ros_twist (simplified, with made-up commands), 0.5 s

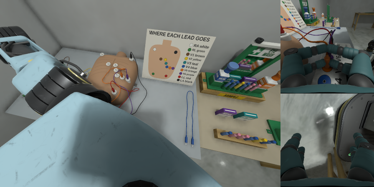R -52 -291 429, -5 0 -100, -5 100 0, 112, tips 19 -66 131, 19 66 131, -19 66 131, -19 -66 131. L 100 276 861, 61 -78 -10, -79 -61 -2, 0, tips 19 5 107, 19 -5 107, -19 -10 107, -19 11 108. Base. Head 40 62. Camera 98 41 1359, 36 30 -88, 64 -77 0

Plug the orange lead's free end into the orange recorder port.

right_twist: {linear: {x: 0.000, y: 0.000, z: 0.000}, angular: {x: 0.00, y: 0.00, z: 0.00}}
right_gripper: {position: 0.112}
right_thumb: {thumb_x: 0.000, thumb_y: 0.000, thumb_z: 0.000}
right_index: {index_x: 0.000, index_y: 0.000, index_z: 0.000}
right_middle: {middle_x: 0.000, middle_y: 0.000, middle_z: 0.000}
right_ring: {ring_x: 0.000, ring_y: 0.000, ring_z: 0.000}
left_twist: {linear: {x: -0.001, y: 0.001, z: -0.009}, angular: {x: 0.00, y: 0.00, z: 0.00}}
left_gripper: {position: 0.000}
left_thumb: {thumb_x: 0.000, thumb_y: 0.004, thumb_z: 0.004}
left_index: {index_x: 0.000, index_y: -0.005, index_z: 0.005}
left_middle: {middle_x: 0.000, middle_y: -0.005, middle_z: 0.005}
left_ring: {ring_x: 0.000, ring_y: 0.003, ring_z: 0.004}
cmd_vel: {linear: {x: 0.000, y: 0.000}, angular: {z: 0.000}}
head: {pan: 0.00, tilt: 0.00}
